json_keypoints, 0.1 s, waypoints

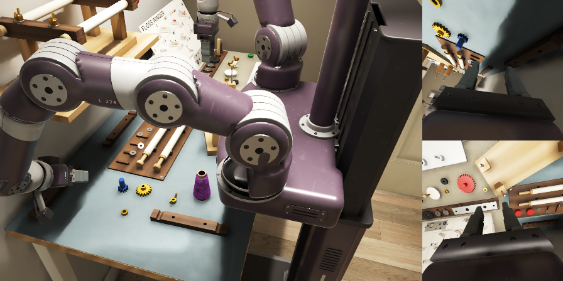R 312 -419 200, -1 0 -100, 0 100 0, 43. L 523 138 81, 3 -70 -71, 97 20 -16, 58. Base. Camera 24 639 700, 19 -76 -63, -97 -26 1
{"right": {"points": [313.0, -418.2, 319.7, 312.2, -449.9, 199.9, 312.4, -387.4, 199.6]}, "left": {"points": [519.2, 222.2, 166.1, 560.4, 145.4, 74.8, 484.8, 130.0, 87.2]}, "base": [0.0, 0.0, 0.000]}

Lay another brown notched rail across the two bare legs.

{"right": {"points": [312.8, -419.0, 319.7, 311.5, -451.0, 199.8, 312.3, -388.5, 199.5]}, "left": {"points": [571.9, 228.4, 141.8, 619.8, 152.8, 52.8, 543.7, 136.6, 59.8]}, "base": [0.4, 0.5, 0.000]}
